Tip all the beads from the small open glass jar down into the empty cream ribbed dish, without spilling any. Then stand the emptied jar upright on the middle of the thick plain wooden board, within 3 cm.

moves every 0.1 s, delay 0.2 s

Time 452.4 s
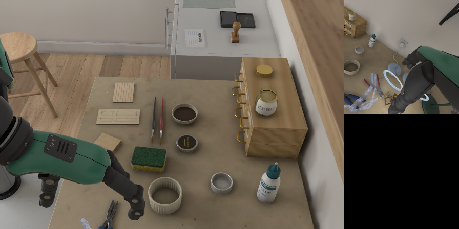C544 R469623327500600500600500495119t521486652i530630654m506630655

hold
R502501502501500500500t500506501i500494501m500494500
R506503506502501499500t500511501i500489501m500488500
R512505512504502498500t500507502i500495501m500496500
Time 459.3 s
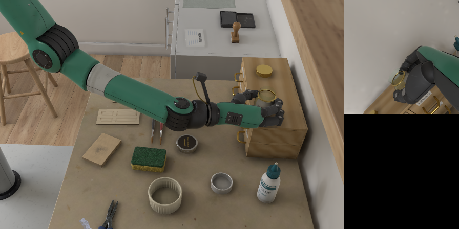C544 R568669438564524573575500434050t522522653i530589655m506594654

hold
R500497500
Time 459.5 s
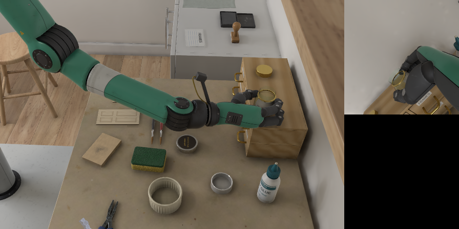C544 R568669438564524573575500434050t522521653i529589654m505594654

R500493500
R499485498500501500500
R494479495499502500500
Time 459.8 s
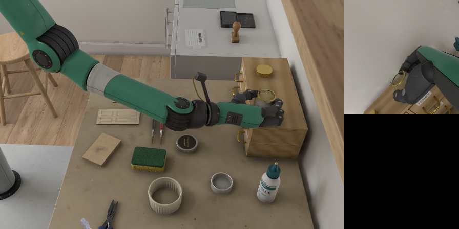C544 R568669438564524573575500434050t522521653i530589655m505594654

R481479486497505501500
R468485476496508501500
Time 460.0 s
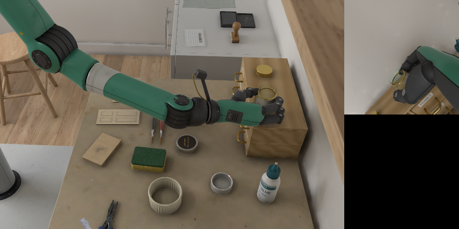C544 R568667437564524573575500434050t522521653i529589655m505594654

R460493471496510501500
R458499470496510502500
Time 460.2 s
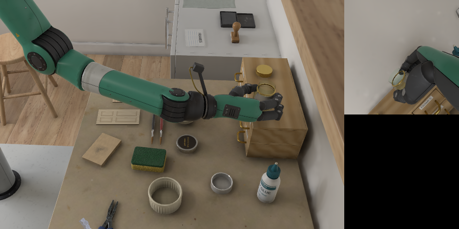C544 R564661434567527569572499431050t522521653i529589655m505594654

R457503470496510503500
R457506471495511503500
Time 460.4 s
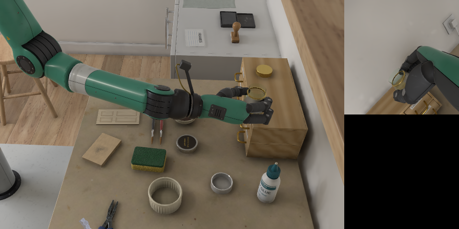C544 R556660428572530563567498425050t522521653i529589655m505594654

R456508473495511503500
R456508473495511504500
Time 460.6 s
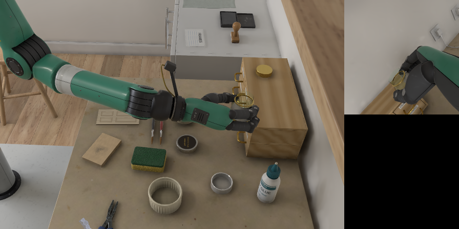C544 R548660422575532558562497422050t522521653i529589655m505594654

R457509472495511505500
R457510473494511505500
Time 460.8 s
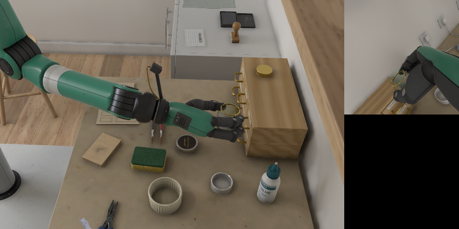C544 R536662414579538548554495416050t522521653i529589655m505594654

R457510474494511506500
R458510474494511506500
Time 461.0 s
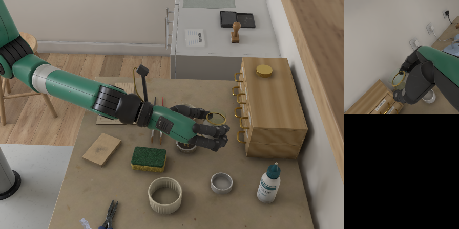C544 R527664407582542539546493412050t522521653i529589655m505594654

R458511473493511507500
R458512474493511507500
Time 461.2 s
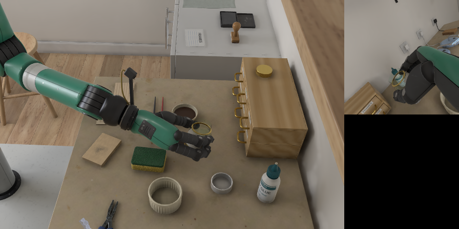C544 R517667401583548530539491408050t522521653i529589655m505594654

R458513474492512507500
R459515475492512508500
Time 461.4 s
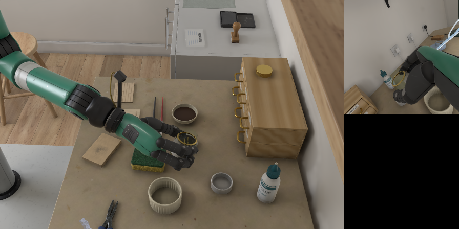C544 R508669395582553521532488406050t522521653i529589655m505594654

R461518476493511508500
R464519478493510508500
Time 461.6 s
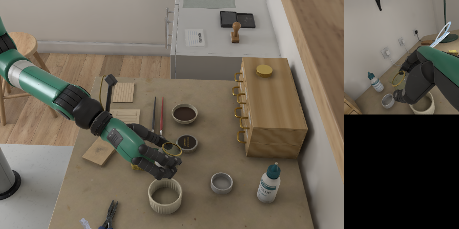C544 R501671390581557513526485405050t522521653i529589655m505594654

R471520482494508507500
R480519486495506505500
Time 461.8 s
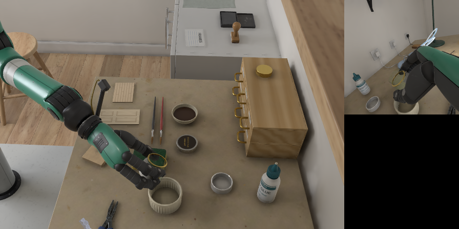C544 R489676383578563500517480403050t522521653i529589655m505594654

R487516490497505504500
R492510495498503503500
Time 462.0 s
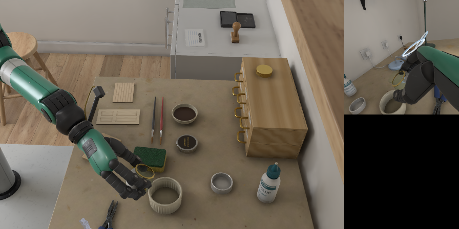C544 R482680379574566493512476404050t522521653i529589655m505594654

R497505498
hold
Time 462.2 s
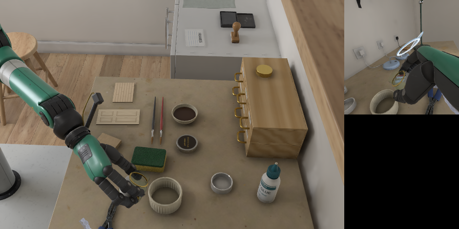C544 R479684376572568488509474404050t522521653i529589655m505594654

hold
R500500500
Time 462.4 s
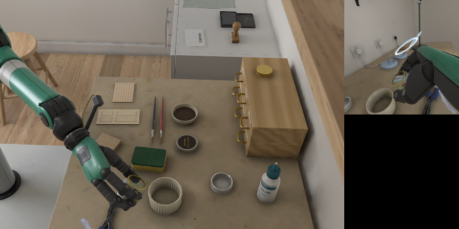C544 R478685375571569487508473404050t522521653i529589655m505594654

hold
hold
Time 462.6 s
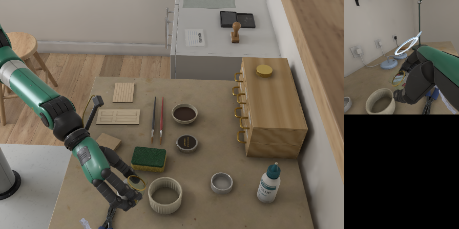C544 R478685375571569487508473404050t522521653i529589655m505594654

R501500500499500502500t501532493m501489498
R503501500498499505500
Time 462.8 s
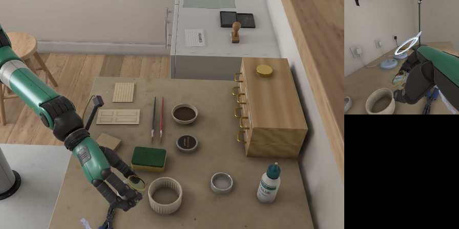C544 R478685375571569487508473404050t522521653i529589655m505594654

R506501499496497507500
R507501499494495510500
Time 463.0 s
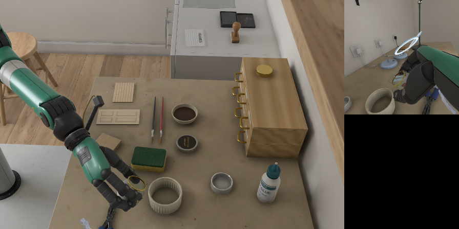C544 R478685375570570487509473404050t521521653i529589655m505594654

R509502499493493513500
R510503499493492514500
